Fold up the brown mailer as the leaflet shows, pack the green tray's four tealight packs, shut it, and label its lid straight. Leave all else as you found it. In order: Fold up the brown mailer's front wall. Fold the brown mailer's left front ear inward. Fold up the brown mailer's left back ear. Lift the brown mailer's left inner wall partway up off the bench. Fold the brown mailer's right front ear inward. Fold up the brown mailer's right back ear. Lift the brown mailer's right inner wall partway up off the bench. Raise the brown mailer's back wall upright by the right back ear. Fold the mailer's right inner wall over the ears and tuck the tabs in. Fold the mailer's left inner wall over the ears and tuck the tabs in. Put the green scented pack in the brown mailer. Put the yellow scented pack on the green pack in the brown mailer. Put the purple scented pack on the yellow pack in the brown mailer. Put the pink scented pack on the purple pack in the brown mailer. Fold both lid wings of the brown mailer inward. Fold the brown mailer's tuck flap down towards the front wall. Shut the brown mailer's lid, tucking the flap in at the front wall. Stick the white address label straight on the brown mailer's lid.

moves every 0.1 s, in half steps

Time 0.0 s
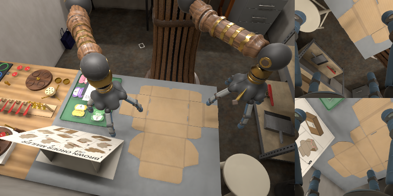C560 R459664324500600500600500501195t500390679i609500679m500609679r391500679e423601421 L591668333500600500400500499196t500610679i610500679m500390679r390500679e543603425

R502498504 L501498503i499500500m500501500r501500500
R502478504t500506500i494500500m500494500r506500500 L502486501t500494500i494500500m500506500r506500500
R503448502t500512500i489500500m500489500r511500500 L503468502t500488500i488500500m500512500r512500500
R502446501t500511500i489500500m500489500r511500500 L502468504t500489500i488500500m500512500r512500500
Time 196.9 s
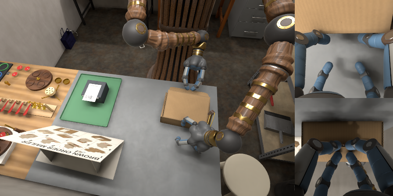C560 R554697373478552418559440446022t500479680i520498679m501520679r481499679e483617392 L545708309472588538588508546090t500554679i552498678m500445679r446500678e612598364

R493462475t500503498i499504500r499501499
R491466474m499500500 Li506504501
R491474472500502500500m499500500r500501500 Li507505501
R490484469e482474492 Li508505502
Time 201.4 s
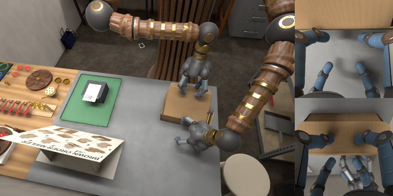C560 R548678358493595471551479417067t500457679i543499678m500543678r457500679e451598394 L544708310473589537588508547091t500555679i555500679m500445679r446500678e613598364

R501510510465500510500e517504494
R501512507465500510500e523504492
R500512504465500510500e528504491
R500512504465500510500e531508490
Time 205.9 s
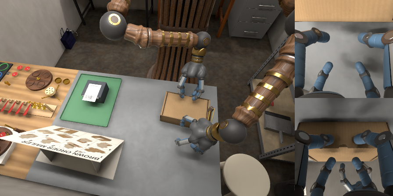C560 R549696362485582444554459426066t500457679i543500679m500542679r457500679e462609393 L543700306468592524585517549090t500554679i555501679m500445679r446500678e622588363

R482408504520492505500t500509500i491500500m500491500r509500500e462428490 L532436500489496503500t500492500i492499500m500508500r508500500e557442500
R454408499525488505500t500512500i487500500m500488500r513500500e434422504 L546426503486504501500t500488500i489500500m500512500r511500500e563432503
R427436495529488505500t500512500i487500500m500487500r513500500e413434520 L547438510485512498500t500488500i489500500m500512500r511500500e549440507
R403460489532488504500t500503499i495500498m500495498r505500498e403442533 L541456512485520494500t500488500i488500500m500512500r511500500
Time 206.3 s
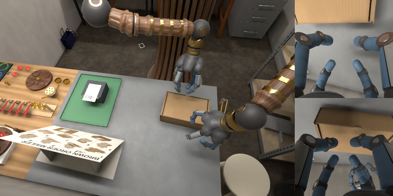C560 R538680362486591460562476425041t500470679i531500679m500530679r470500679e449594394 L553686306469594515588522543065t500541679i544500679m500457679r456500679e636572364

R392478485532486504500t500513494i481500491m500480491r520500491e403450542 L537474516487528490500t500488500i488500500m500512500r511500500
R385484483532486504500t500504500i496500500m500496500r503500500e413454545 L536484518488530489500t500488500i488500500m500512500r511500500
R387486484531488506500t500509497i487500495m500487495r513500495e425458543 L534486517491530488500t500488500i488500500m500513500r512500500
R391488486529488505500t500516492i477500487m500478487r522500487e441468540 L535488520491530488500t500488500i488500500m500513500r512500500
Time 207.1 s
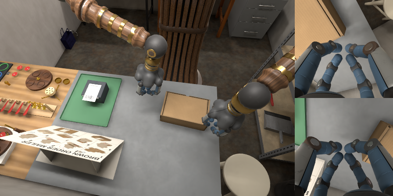C560 R492676356484599499576512436014t500481675i515500673m500515673r485500673e419578411 L568681312489599507599511499018t500518679i519500680m500481680r480500679e643556367

R392504487529488505500e488494509 L535490520491528488500t500496499i496500498m500505498r504500498e513492505
R393504486528488507500e495498504 L536488518489528487500t500492496i489500495m500511494r510500495e521496507
R393506486530486508500r498500501e505502496 L533490519490528490500t500500499i499500500m500501500r502500500e515492506
R395510487531486506500e514508487 L520494514494518494500i501500501m500498501e505494503
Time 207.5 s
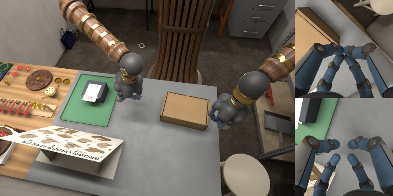C560 R468677354479596520581528449032t500474679i526500678m500526678r475500678e417576414 L576679316499600500597501477005t500512677i513500677m500488677r486500677e647551369

R395516487531486506500e522514481 L506498506t500504502e497506498
R398522486532484509500e533522470 Lt500501501e491510495
R402526486532484509500e545530461
R407530486533484507500e553538459
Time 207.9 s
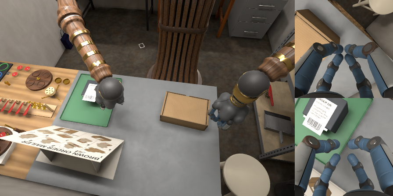C560 R442683351472586543585544469032t500474679i526500678m500526678r474500679e422580410 L576679316500600500597500474012t500516679i515500678m500484679r484500679e647551369

R410532488532484509500e562548455
R415534491532484509500e572556454
R422532492532484509500e583562455
R445540496529484510500e595572457
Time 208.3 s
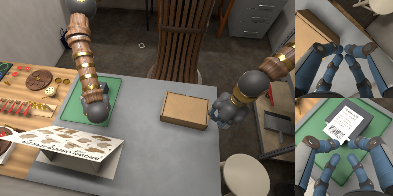C560 R423690349463571560585552490032t500474679i526500678m500526678r474500679e434591401 L576679316500600500597500474012t500516679i515500678m500484679r484500679e647551369

R474550501525484509500e603584460
R491544504521486507500e605578470
R499522506
R502504505502496505500
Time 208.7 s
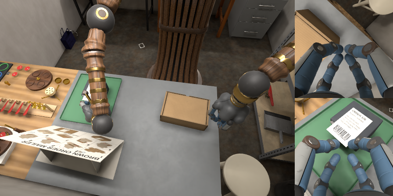C560 R421697349458562566584554503032t500474679i526500678m500526678r474500679e450603396 L577679316499600500597501474012t500516679i515500678m500484679r484500679e647550369

hold
hold
hold
hold
R505498503 L503500499
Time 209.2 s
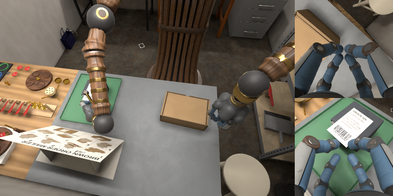C560 R421697349456562565583556503032t500474679i526500678m500526678r474500679e450603396 L576679316499600500597500474012t500516679i515500678m500484679r484500679e647551369

hold
hold
hold
R495506518
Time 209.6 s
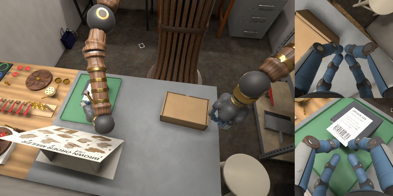C560 R421697349456562565583556503032t500474679i526500678m500526678r474500679e450603396 L577679316499600500597501474012t500515679i515500678m500484679r484500679e647551369

R489514528
R485512531
R486504529
R484498528
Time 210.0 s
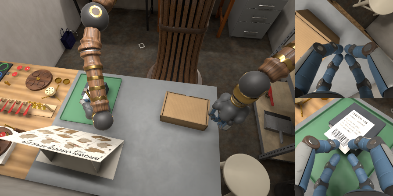C560 R418700355456562565583556503032t500474679i526500678m500526678r474500679e443602399 L577679316499600500597501474012t500515679i515500678m500484679r484500679e647551369

R486496524
R491496516
hold
hold
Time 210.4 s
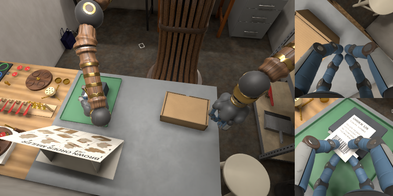C560 R416699358456562565583556503032t500474679i526500678m500526678r474500679e439601401 L577679316499600500597500474012t500515679i515500678m500484679r484500679e647551369

hold
R502498504t500502500i498500500m500498500r502500500
Rt500504500i496500500m500496500r505500500
Rt500504500
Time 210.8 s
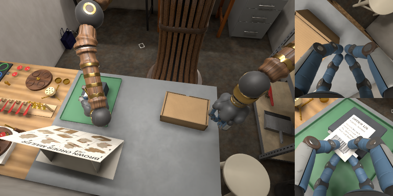C560 R416700358456562565583556503029t500476679i524500678m500524679r476500679e439601401 L577679316499600500597500474012t500515679i515500678m500484679r484500679e647551369

Rt500504500i496500500m500496500r505500500
Rt500504500i496500500m500496500r505500500
Rt500504500i501500500m500496500r505500500
Rt500504500m500495500r505500500
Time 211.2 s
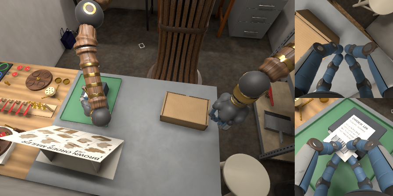C560 R416699358456562565583556503020t500481679i521500679m500520679r482500679e439601401 L577679316499600500597500474012t500515679i515500678m500484679r484500679e647551369

Rt500504500m500495500r506500500 L501498503
Rt500500501m500495500r506500500
Rt500499500m500494500r506500500
Rm500494499r507500499
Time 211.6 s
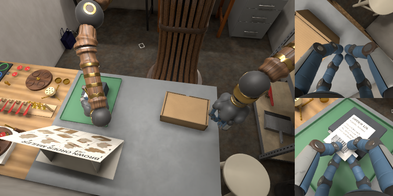C560 R416699357456562565583556503014t500482679i523500678m500516680r486500680e439601401 L577679316499600500597500474012t500515679i515500678m500484679r484500679e647551369

Rm500493499r508500498
Rm500494499r508500498
Rm500494500
Rt500503499i497500499m500496498r508500496
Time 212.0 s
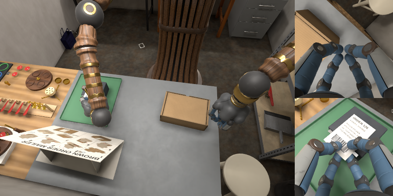C560 R416699357456562565583556503010t500481679i524500679m500511680r488499682e439601401 L577679316499600500597500474012t500515679i515500678m500484679r484500679e648551369

Rt500506497i492500496m500492494r512501492
R499494506
R500480509r512501493
R502462513t500506497i492500496m501492495r513501493
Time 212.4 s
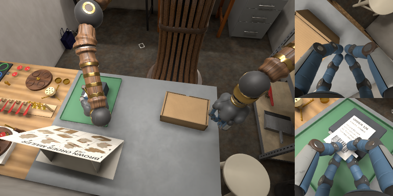C560 R416698358456562565583556503007t500483678i519500676m498510678r489499680e437600402 L577679316499600500597500474012t500515679i515500678m500484679r484500679e647551369

R504446518t500505497i495500498m502491495r514501493e477462503
R505434519501500498500t500505497i496500498m505486492r514501492e476450505
R510422519501498498500t500505497i496500498m507482490r515500491
R520416518501492498500t500505498i495500498m504482490r510500494
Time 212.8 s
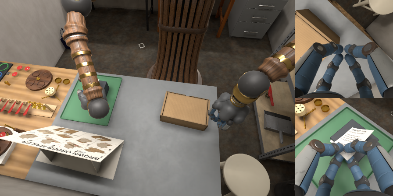C560 R417685361455562564583556504007t500486677i515500674m499513680r494499678e429588405 L576679316500600500597500474012t500515679i515500678m500484679r484500679e647551369

R534442517501482498500t500506497i495501497m501483490r513501492
R547468510502470501500
R554486505502464501500t500507496
R555492504502464501500t500504498i500501500m499488493r509501494e522478482
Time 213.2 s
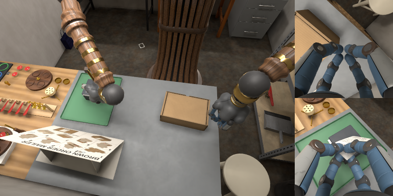C560 R425677363443562553580556521006t500486677i514499674m502511679r494499678e426579406 L577679316499600500597501474012t500515679i515500678m500484679r484500679e647551369

R554494503502464501500
R552494502500464500500
R554496503501464498500
R554496503501464498500
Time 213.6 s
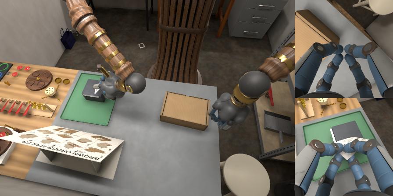C560 R437676362430562535571556543006t500486677i514499674m502511679r493499678e429574403 L577679316499600500597501474012t500515679i515500678m500484679r484500679e647551369

R552496502500464500500
R549496503500464500500e526484483
R551498504500464500500
R551496504500464500500i499502500m498488493r510501494
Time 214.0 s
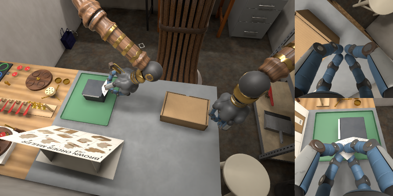C560 R448675362423562514556556562006t500486677i514499674m502511679r493499678e433570400 L577679316499600500597501474012t500515679i515500678m500484679r484500679e647551369

R551496504500464500500i500502500r510501495
R549496503500464500500
R549498503500464500500
R549500503499464497500e523486488
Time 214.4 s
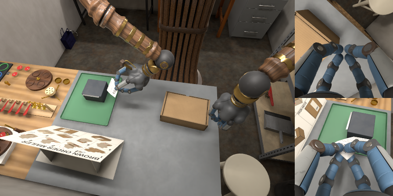C560 R459675361421561492536556575006t500485677i515499674m502511679r493499678e438567398 L577679316499600500597501474012t500515679i515500678m500484679r484500679e647551369

R549500503501462498500e523484488
R549498503500462500500t500505497i498502499m498487493r511501493e526488487
R549500503500464500500t500504498m498488493r510501494e526490487
R547500502500464500500t500505497i497502499m498486492r512501493
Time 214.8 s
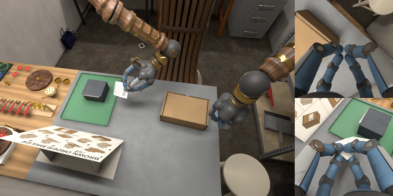C560 R470675360427562470514556582006t500486677i515499674m502511679r493499678e444564395 L577679316499600500597501474012t500515679i515500678m500484679r484500679e647551369

R547500502498464499500t500504498i498502499m498488493r510501494
R546500503498462499500t500505497i497502499m498486492r512501493
R546500503500462500500t500504498i499502499m498488493r510501494
R547500502500464500500
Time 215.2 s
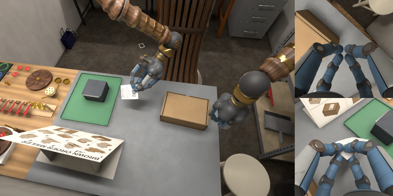C560 R480675360437561453493556583006t500486677i515499675m502511679r493499678e448562393 L577679316499600500597501474012t500515679i515500678m500484679r484500679e647551369

R547500502498464499500t500505497i497502498m498486492r512501493
R547500502499462497500t500506497i496502498m498485491r513501492
R546500503498462496500t500507496i495502497m498484490r514501491e488508505
R547500502497464494500e473520510
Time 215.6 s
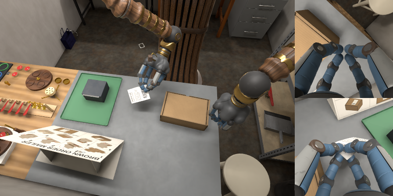C560 R493675359456561435468557576006t500486677i515500674m502511679r493499678e450561392 L577679316499600500597501474012t500515679i515500678m500484679r484500679e647551369

R547504502496464491500e461532517
R546504501494464490500e442542525
R546504501493464489500e443544528
R547502499492466486500e444540530
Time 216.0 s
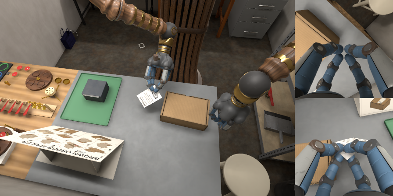C560 R505676358479561424453562563006t500486677i514500674m502511679r494499678e440568396 L577679316499600500597501474012t500515679i515500678m500484679r484500679e647551369

R547504502491466483500e443538532
R546504501491466483500e439540539 Le497508498
R547506499491466483500e437540542
R545504498489466482500e449530538
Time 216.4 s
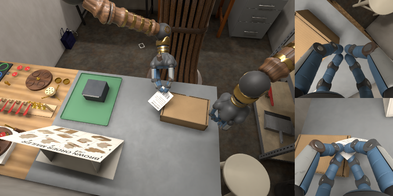C560 R516677357505557418447571546006t500486677i514500674m502511679r494499678e429577404 L577679316499600500597501474012t500515679i515500678m500484679r484500679e647551369

R544506500490466481500e447538546
R546506496492466482500i496502498e447542548
R546504496491466483500e464528535
R546504496490466481500e476520526
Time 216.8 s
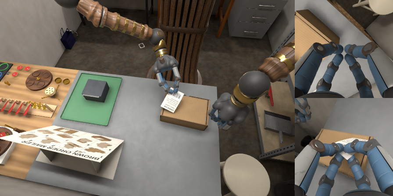C560 R526678357529550419446579530006t500486677i514500674m502511679r494499678e420584411 L577679316499600500597500474012t500515679i515500678m500484679r484500679e647551369

R548506497492466482500e475526527
R543508497493468484500e479528525
R524504498494480490500
hold
